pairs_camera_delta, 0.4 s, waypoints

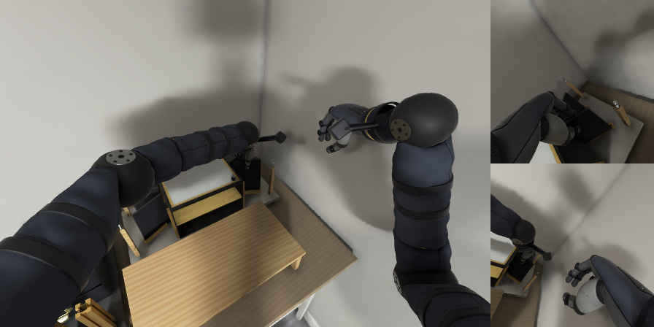R 194 -50 517, -6 49 87, -17 -86 48, 18, tips 15 30 124, 24 63 125, 7 63 126, -10 40 66, -21 39 60. L 6 4 787, 0 76 65, 9 65 -75, 1, tips 15 -39 124, 24 -54 126, 6 -55 126, -10 -43 56, -22 -41 51. Base. Head -1 40. Camera 681, 0 -76 -65

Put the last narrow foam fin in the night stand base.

R: position x=+0 y=+0 z=+0 grip=+1 thumb thumb_x=+0 thumb_y=+0 thumb_z=+0 index index_x=+0 index_y=+0 index_z=+0 middle middle_x=+0 middle_y=+1 middle_z=+0 little little_x=+0 little_y=+0 little_z=+0 | L: position x=-3 y=+7 z=+7 rotation rx=+2.9 ry=+0.1 rz=-2.2 grip=-1 thumb thumb_x=+2 thumb_y=-10 thumb_z=-3 index index_x=-1 index_y=+6 index_z=-2 middle middle_x=+0 middle_y=+3 middle_z=-1 ring ring_x=+0 ring_y=+0 ring_z=+0 little little_x=+1 little_y=+0 little_z=+0 | base forward=+0 left=+0 turn_left=+0.0
